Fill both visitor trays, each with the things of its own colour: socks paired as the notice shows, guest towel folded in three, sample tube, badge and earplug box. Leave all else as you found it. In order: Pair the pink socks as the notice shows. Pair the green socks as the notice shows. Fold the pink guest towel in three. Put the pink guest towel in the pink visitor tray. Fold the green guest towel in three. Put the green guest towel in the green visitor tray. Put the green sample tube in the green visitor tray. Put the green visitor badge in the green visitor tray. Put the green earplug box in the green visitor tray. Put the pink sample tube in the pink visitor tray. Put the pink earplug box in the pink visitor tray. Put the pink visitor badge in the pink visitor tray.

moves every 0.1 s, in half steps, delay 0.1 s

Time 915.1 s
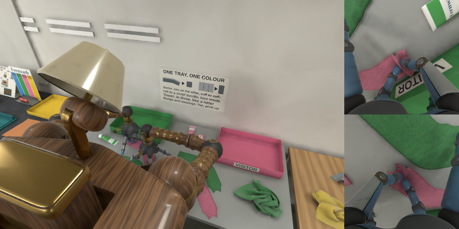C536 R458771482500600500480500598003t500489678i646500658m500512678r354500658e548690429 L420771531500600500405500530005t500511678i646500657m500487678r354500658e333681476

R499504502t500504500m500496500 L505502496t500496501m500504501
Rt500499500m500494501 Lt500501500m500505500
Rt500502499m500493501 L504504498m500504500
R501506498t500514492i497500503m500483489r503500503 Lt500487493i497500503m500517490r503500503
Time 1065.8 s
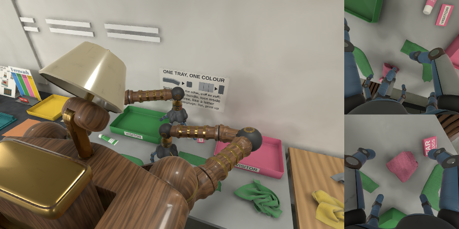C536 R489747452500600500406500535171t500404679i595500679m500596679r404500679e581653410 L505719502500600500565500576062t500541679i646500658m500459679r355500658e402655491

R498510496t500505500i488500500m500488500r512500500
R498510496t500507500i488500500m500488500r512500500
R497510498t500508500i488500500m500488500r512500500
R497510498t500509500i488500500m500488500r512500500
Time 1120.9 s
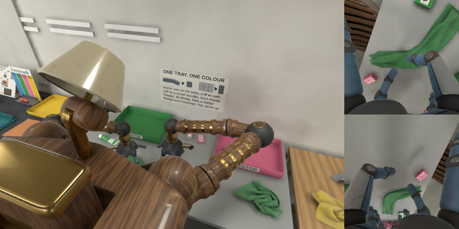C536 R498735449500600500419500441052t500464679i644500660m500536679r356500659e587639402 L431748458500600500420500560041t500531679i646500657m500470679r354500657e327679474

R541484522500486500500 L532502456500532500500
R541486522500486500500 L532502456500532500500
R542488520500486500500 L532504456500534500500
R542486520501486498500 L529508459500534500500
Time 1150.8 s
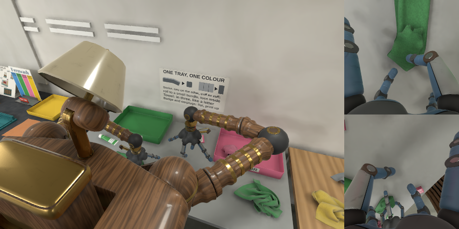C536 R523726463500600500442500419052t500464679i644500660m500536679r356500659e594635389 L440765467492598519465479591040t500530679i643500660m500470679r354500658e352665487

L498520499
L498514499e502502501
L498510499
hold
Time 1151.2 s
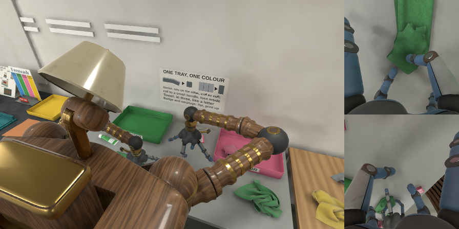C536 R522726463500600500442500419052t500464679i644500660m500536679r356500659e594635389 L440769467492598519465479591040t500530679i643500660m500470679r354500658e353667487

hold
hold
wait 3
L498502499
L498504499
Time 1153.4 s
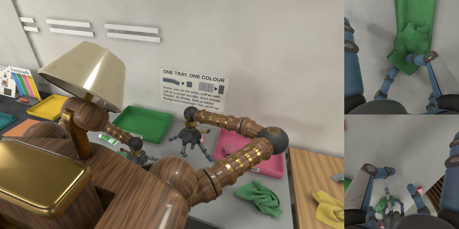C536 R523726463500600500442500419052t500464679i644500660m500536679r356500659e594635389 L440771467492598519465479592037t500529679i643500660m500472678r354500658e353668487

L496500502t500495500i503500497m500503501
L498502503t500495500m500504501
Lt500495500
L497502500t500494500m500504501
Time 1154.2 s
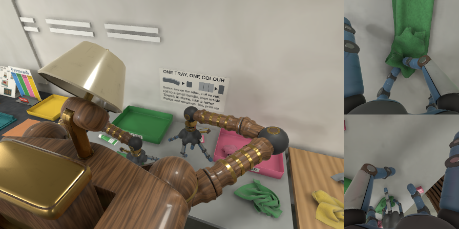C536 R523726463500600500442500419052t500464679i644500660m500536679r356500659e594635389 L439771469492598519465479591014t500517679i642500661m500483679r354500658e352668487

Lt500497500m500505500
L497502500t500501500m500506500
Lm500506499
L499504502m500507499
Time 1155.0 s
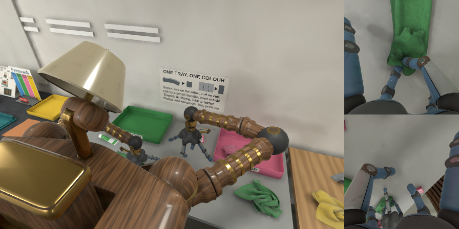C536 R523726463500600500442500419052t500464679i644500660m500536679r356500659e594635389 L439770469492598519465479591005t500517680i642500661m500493682r354500658e351667487

L498502499t500479489i495500504m500523480r508500507
Li493500506m500524482r508500506
Lt500484491i492500506r508500506
Li493500505r508500506
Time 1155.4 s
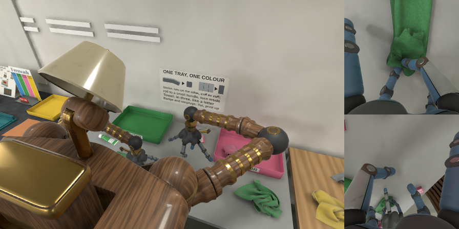C536 R522727463500600500442500419052t500464679i644500660m500536679r356500659e594635389 L439771469492598519465479591002t500513679i638500665m500491680r360500663e351668487

Li495500503r508500505
Li498500501r508500505
L498496499r508500505
L498492499498498499500r508500505
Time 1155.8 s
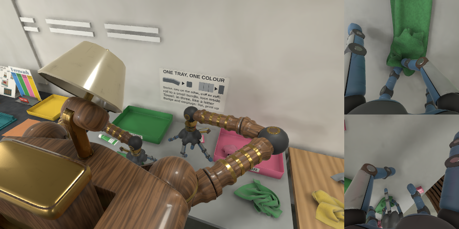C536 R523726463500600500442500419052t500464679i644500660m500536679r356500659e594635389 L439771469492598519465479591002t500512679i626500673m500491680r371500670e351668487

L499486502495496496500r508500505
L499480502494496495500r505500503
L496476502494494495500
L496472502494492495500
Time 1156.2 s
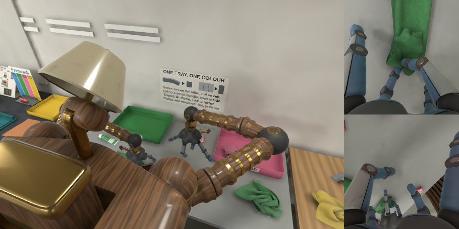C536 R523726463500600500442500419052t500464679i644500660m500536679r356500659e594635389 L439768470493598516463482591002t500512679i624500674m500491680r379500675e348666486

L495470504491490496500
L494470505491490496500
L493474507490488493500
L490474510490488493500
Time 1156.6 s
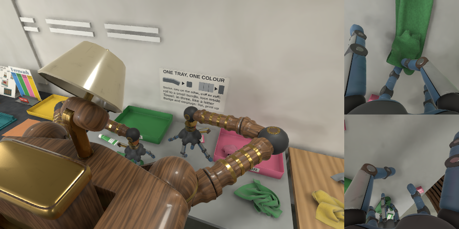C536 R522726463500600500442500419052t500464679i644500660m500536679r356500659e594635389 L438762471496599510456489589002t500512678i624500674m500491680r379500675e343664484

L487474511489488495500
L487476511489486495500
L486478512490484493500
L486478512490484493500
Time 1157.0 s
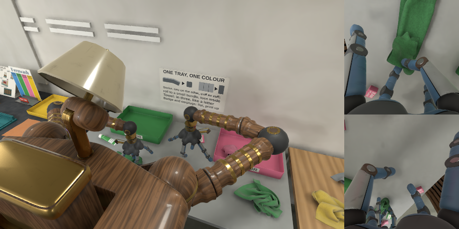C536 R522726463500600500442500419052t500464679i644500660m500536679r356500659e594635389 L436756473500600502447498585002t500512678i624500674m500491680r379500675e335663481

L487478511490484493500
L487480511490486493500
L491484509492488494500
L494490505495492496500e487496493
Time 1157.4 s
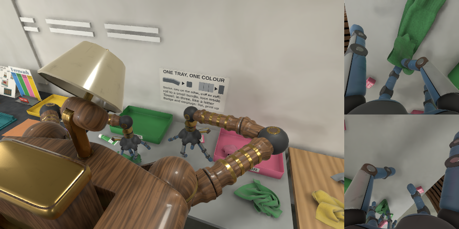C536 R522726463500600500442500419052t500464679i644500660m500536679r356500659e594635389 L433752476506600495438508578002t500512678i624500674m501490681r379500675e327663476

L496494502498496499500
hold
hold
hold
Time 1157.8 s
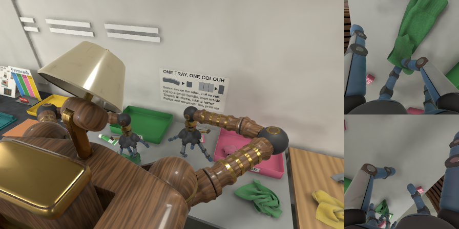C536 R522726463500600500442500419052t500464679i644500660m500536679r356500659e594635389 L432750477507599493435510575002t500512678i624500674m501490681r379500675e325662475

L496498502497496498500
L492498504495492496500
L485496507495488494500
L480496510495484494500
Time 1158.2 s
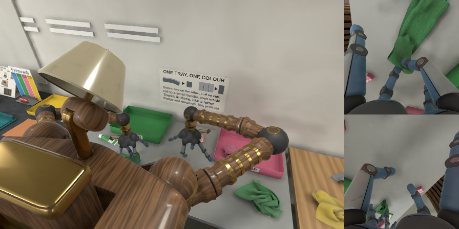C536 R522726463500600500442500419052t500464679i644500660m500536679r356500659e594635389 L431750478509599490432514572002t500512678i624500674m501490681r379500675e323663474

L478498514493482493500
L479498512493482490500
L479498512493482490500
L477498515493482490500
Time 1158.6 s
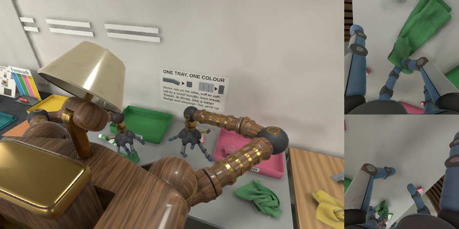C536 R522726463500600500442500419052t500464679i644500660m500536679r356500659e594635389 L427750481518598487424522561002t500512678i624500674m501490681r379500675e315666468

L476502512491482489500
L477506511491482489500
L477510511494484488500
L479512509494486488500
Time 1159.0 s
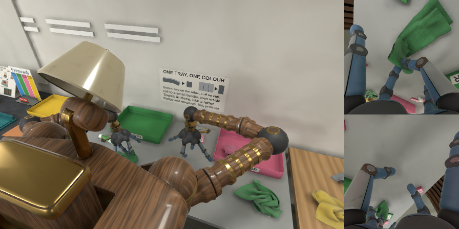C536 R522726463500600500442500419052t500464679i644500660m500536679r356500659e594635389 L422751484528595484419532548002t500512678i624500674m501490681r379500675e306672460

L481516506494486488500e477526466
L484518505494488488500
L488522503495490489500
L492524501495490489500
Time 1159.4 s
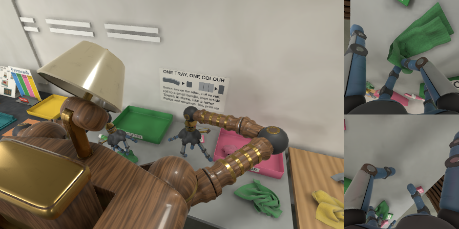C536 R522726463500600500442500419052t500464679i644500660m500536679r356500659e594635389 L418755486538591482418542539002t500512678i624500674m502490681r379500675e300678451

L496524499495492489500
L497524500497492490500
L498524499497494493500
L500520497498496496500
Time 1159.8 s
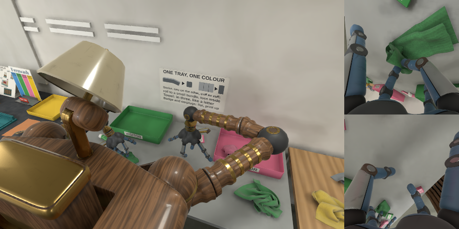C536 R522726463500600500442500419052t500464679i644500660m500536679r356500659e594635389 L417760486546587482419549532002t500511678i624500674m502490681r379500675e298686444

L500512497500496497500
L500508497500498497500
L500504497
hold
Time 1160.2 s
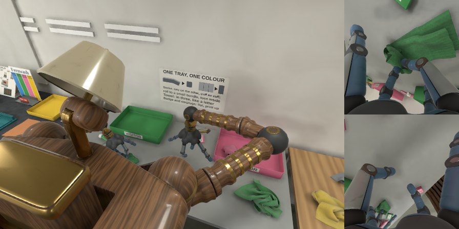C536 R522726463500600500442500419052t500464679i644500660m500536679r356500659e594635389 L417763486548586482420552530002t500511678i624500674m502490681r379500675e297689442

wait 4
L502498497
hold
hold
hold
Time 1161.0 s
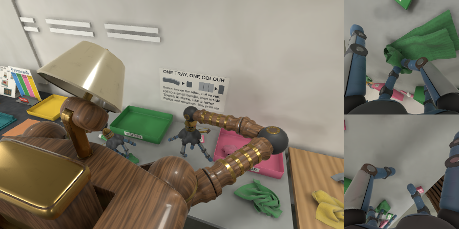C536 R522726463500600500442500419052t500464679i644500660m500536679r356500659e594635389 L417763486548586482420551530002t500511678i624500674m502490681r379500675e297690442

L498500499
L494502501500500497500
L494504501
L494504501
L496502499
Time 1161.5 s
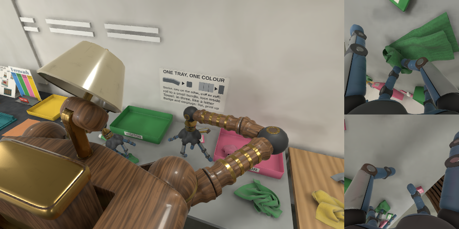C536 R522726463500600500442500419052t500464679i644500660m500536679r356500659e594635389 L416764487549585481420553530002t500511678i624500674m502490681r379500675e297691441

L496502499
L498502499501500498500
hold
hold
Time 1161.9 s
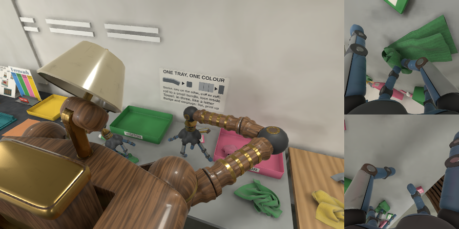C536 R522726463500600500442500419052t500464679i644500660m500536679r356500659e594635389 L416765487550585482421553530002t500511678i624500674m502490681r379500675e296691440

hold
Lt500488492i503500498m498523484r498500499
Lt500497496i513500491m498510491r488500493
Lt500507500i520500485m498494497r485500491
Lt500510502i518500487m498488499r479500485
Lt500510502m498487500
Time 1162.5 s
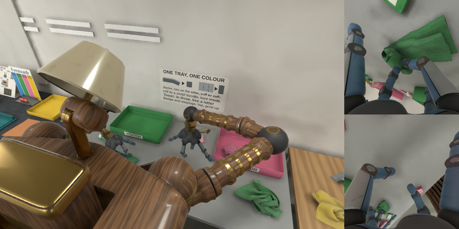C536 R522726463500600500442500419052t500464679i644500660m500536679r356500659e594635389 L416765487550585482421553530004t500513677i631500670m501490678r370500670e296691440

Lr490500491
Lt500502500i505500496m500496501r495500495
Li504500496r497500497
Lt500499500m500501500r495500496
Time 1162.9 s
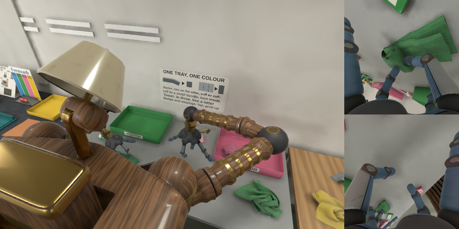C536 R522726463500600500442500419052t500464679i644500660m500536679r356500659e594635389 L416765487550585482421553530026t500523679i642500661m500478678r358500661e296691440

Li504500496m500501500
Li503500497
Lr499500499
hold
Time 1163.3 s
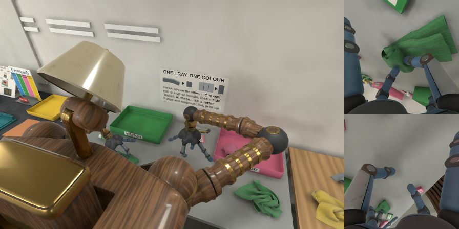C536 R522726463500600500442500419052t500464679i644500660m500536679r356500659e594635389 L416765487550585482421553530024t500522679i642500661m500478679r354500657e296691440

Li503500497
hold
Li503500497
Li503500497
Li503500497
Li506500494
L497496500t500506500m500495500e501492508
L492492501499500502500t500510500m500490500
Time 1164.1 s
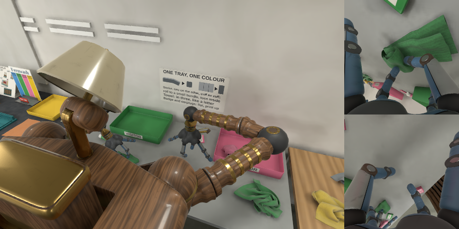C536 R522726463500600500442500419052t500464679i644500660m500536679r356500659e594635389 L416765487550585482421553530024t500522679i639500664m500478679r354500658e296691440

L486488502500500503500
L482484504502500504500
L482478504505500511500
L488470503507502517500
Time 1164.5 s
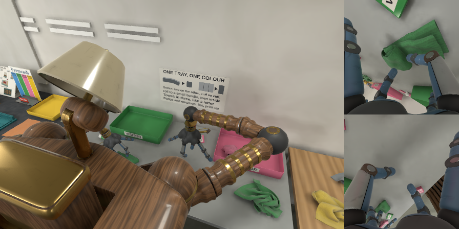C536 R522726463500600500442500419052t500464679i644500660m500536679r356500659e594635389 L412762488547586482419551530043t500531679i640500663m500469679r354500658e295688440

L500466500508502523500
L509466494508502523500
L516468492510504524500
L520470490510506524500
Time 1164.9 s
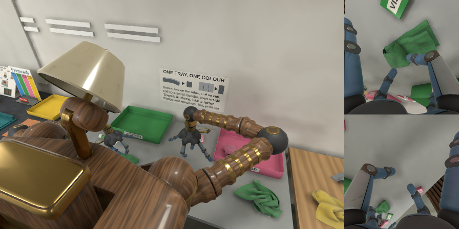C536 R522727463500600500442500419052t500464679i644500660m500536679r356500659e594635389 L412756489532594488413535534044t500532679i640500663m500468679r354500658e297677447

L523474489511506525500e546444566
L525480489511506525500e557448568
L529486487511506525500e562458567
L532492486511506525500e570462568
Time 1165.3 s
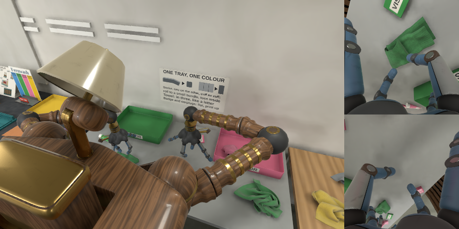C536 R522726463500600500442500419052t500464679i644500660m500536679r356500659e594635389 L416751487513599495410514540044t500532679i640500663m500468679r354500658e306665461

L533496485511508523500
L535498483509510521500
L535500483509510521500
L536502484512510521500
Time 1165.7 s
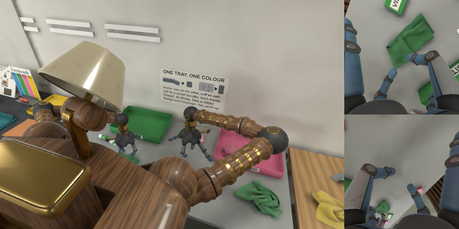C536 R522726463500600500442500419052t500464679i644500660m500536679r356500659e594635389 L423751484496600503411495546044t500532679i640500663m500468679r354500658e322658474

L533504485510510520500
L529502484508508516500
L522500486506506512500
L516500492505506511500
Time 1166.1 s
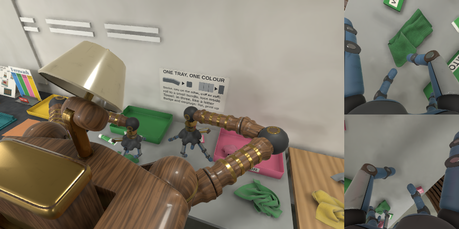C536 R523727463500600500442500419052t500464679i644500660m500536679r356500659e594635389 L429752481483598511416480551044t500532679i640500663m500468679r354500658e339656483

L509500494503504507500
hold
hold
hold
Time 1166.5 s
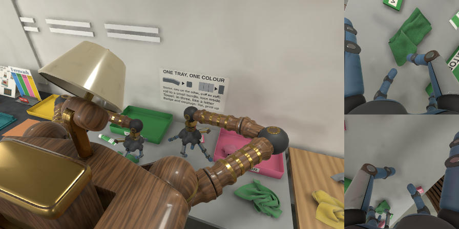C536 R523726463500600500442500419052t500464679i644500660m500536679r356500659e594635389 L431752481479597513418476552044t500532679i640500663m500468679r354500658e346655486

hold
hold
L498500499
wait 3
L497504498502506501500
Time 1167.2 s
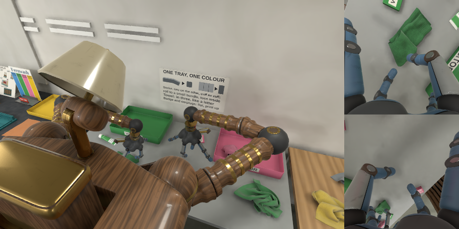C536 R522726463500600500442500419052t500464679i644500660m500536679r356500659e594635389 L431752481479597512418476552044t500532679i640500663m500468679r354500658e346655486

L496510495502514501500
L495514494500522500500
L495518494501528498500e501496498
L493520493503532500500
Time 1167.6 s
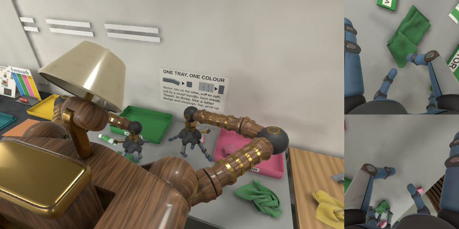C536 R523726463500600500442500419052t500464679i644500660m500536679r356500659e594635389 L430755480481597515426475562044t500532679i640500663m500468679r354500658e346655486

L493522493502534501500
L493526493502528501500
L495528494503522500500
L495528496501516498500
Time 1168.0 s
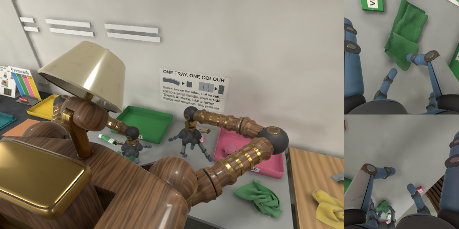C536 R522726463500600500442500419052t500464679i644500660m500536679r356500659e594635389 L429760479484597521442474577044t500532679i640500663m500468679r354500658e345655486

L496528499500512500500
L498526499
L498522499
L500516500
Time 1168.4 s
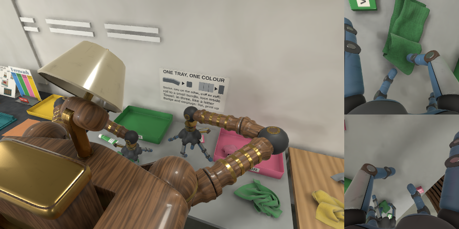C536 R522726463500600500442500419052t500464679i644500660m500536679r356500659e594635389 L428767479486597522448474582044t500532679i640500663m500468679r354500658e345658485

L500510500
L500504497
hold
hold
hold
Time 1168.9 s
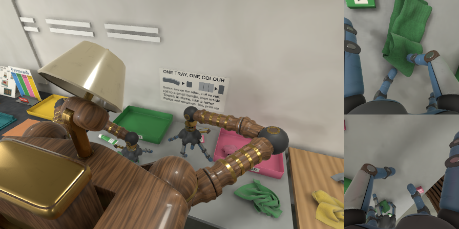C536 R522726463500600500442500419052t500464679i644500660m500536679r356500659e594635389 L428769479486596522448474581044t500532679i640500663m500468679r354500658e345660485

L498500499
hold
L498502499
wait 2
L498500499
L498502499
Lt500501500
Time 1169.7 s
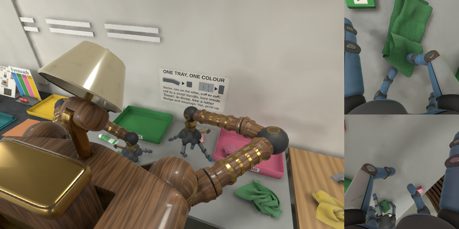C536 R522726463500600500442500419052t500464679i644500660m500536679r356500659e594635389 L428769480486596522448474581044t500531679i640500663m500468679r354500658e345660485

hold
L500500500
L500502500
hold
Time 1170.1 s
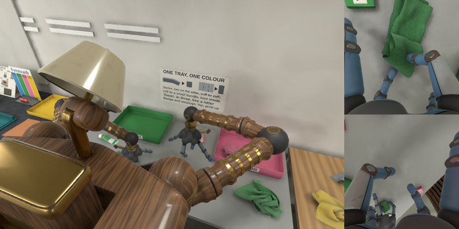C536 R522726463500600500442500419052t500464679i644500660m500536679r356500659e594635389 L428770480486596522448474581044t500532679i640500663m500468679r354500658e345660485

hold
Lt500498500m500502500
Lt500496500m500504500
L497500500t500496500m500504500
L497500500t500496500m500505500
L497500500t500496500m500505500
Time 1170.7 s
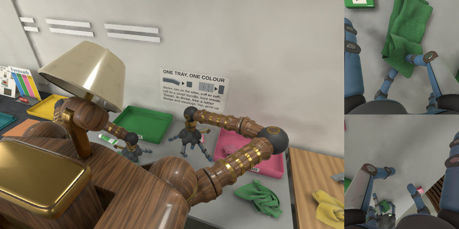C536 R522726463500600500442500419052t500464679i644500660m500536679r356500659e594635389 L428770480486596522448474581037t500528679i640500663m500472679r354500658e345661485

L499500502t500496500m500505500
L499500502t500496500m500505500
L497502500t500495500m500505500
L497502500t500495500m500505500
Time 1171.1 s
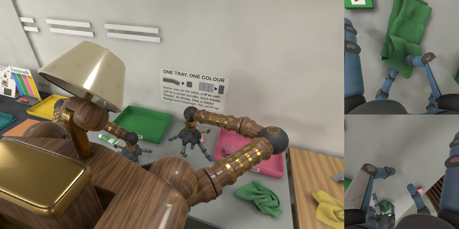C536 R522726463500600500442500419052t500464679i644500660m500536679r356500659e594635389 L428770481486596522448474581028t500524679i640500663m500477679r354500658e344660485

L497500500t500495500m500506500
L499500502t500494500m500506500
L499502502t500499499m500507499
L497504500t500500499m500508499
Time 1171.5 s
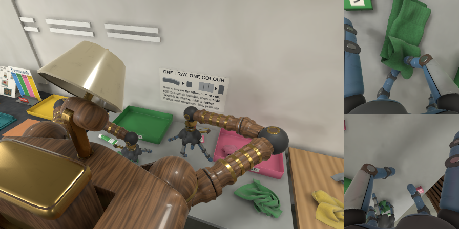C536 R522726463500600500442500419052t500464679i644500660m500536679r356500659e594635389 L427770481486596522448473581020t500520680i640500663m500481680r354500658e344660485

L496502502m501508499
L496502502m501508499
L496502502m501508498
Lm501509499
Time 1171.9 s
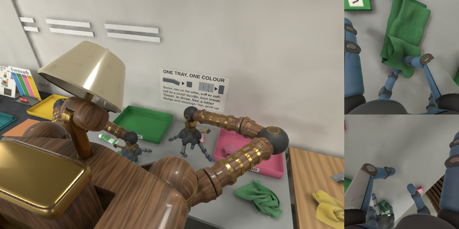C536 R523726463500600500442500419052t500464679i644500660m500536679r356500659e594635389 L427770482486596522448474581016t500522679i640500663m499486681r354500658e344660485

L497502500t500494497i505500496m501511494r502500501
L497504500t500487494i501500499m501519488r506500505
Lt500481491i497500503m500526482r508500506
Li492500506m501523484r508500506
